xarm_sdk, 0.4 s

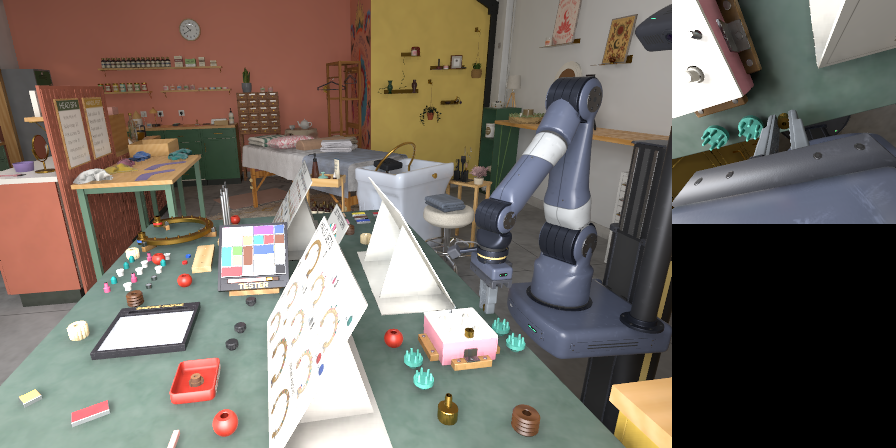R 330 140 42, 0 0 -100, 7 -100 0, 16. Base. Camera 736 997 547, -6 -95 -31, -100 7 -3
arm.set_servo_cartesian([329.6, 140.4, 41.7, 180.0, 0.1, 4.1])
arm.set_gripper_position(127)
base.move(0.0, 0.0, 0.0)

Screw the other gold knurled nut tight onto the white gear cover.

arm.set_servo_cartesian([346.4, 148.0, 97.0, 180.0, -0.2, 14.2])
arm.set_gripper_position(0)
